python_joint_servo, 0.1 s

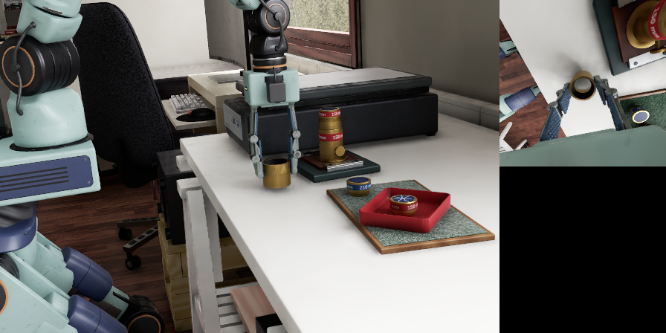R joints 42 29 34 119 -25 40 -74, 435 -92 790, 0 0 -100, 99 -12 0, 53. Torso joints 246. Base. Camera 39 -1205 1110, 28 92 -26, 95 -31 -7
arm.servo_j([0.731, 0.507, 0.602, 2.075, -0.445, 0.691, -1.284])
arm.gripper.move(0.053)
torso.move(0.246)
base.move(0.000, 0.000, 0.000)

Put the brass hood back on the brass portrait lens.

arm.servo_j([0.834, 0.471, 0.738, 2.044, -0.443, 0.794, -1.498])
arm.gripper.move(0.046)
